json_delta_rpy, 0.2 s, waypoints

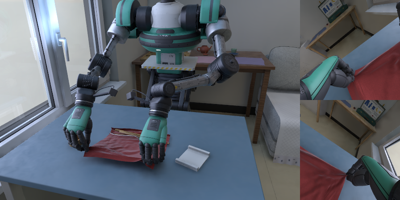R 650 -138 49, -2 5 -100, 100 0 -2, 0, tips 12 43 124, 18 51 126, 3 48 125, -12 47 121, -28 49 109. L 645 77 40, -1 -5 -100, -100 0 1, 0, tips 15 -39 124, 23 -50 126, 4 -49 125, -12 -47 122, -28 -49 110. Base. Camera 1180 264 478, -88 -29 -39, -30 95 -3

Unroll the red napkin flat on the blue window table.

{"right": {"position": {"x": 24.5, "y": -0.6, "z": -4.6}, "rotation": {"roll": 0.0, "pitch": -0.5, "yaw": -0.3}, "thumb": {"thumb_x": 5.3, "thumb_y": 21.5, "thumb_z": -9.7}, "index": {"index_x": 1.1, "index_y": -15.1, "index_z": -5.8}, "middle": {"middle_x": 0.7, "middle_y": -4.0, "middle_z": -2.0}, "ring": {"ring_x": 0.0, "ring_y": -0.1, "ring_z": 0.0}, "little": {"little_x": 0.1, "little_y": 0.0, "little_z": 0.0}}, "left": {"position": {"x": 23.4, "y": -0.1, "z": -3.8}, "rotation": {"roll": 0.0, "pitch": -0.3, "yaw": 0.1}, "thumb": {"thumb_x": 2.9, "thumb_y": -22.2, "thumb_z": -9.0}, "index": {"index_x": -3.8, "index_y": 12.7, "index_z": -5.3}, "middle": {"middle_x": 0.5, "middle_y": 4.1, "middle_z": -2.5}, "ring": {"ring_x": 0.0, "ring_y": -0.7, "ring_z": 0.0}, "little": {"little_x": 0.1, "little_y": -0.4, "little_z": 0.0}}, "base": {"forward": 0.1, "left": -0.1, "turn_left": 0.0}}
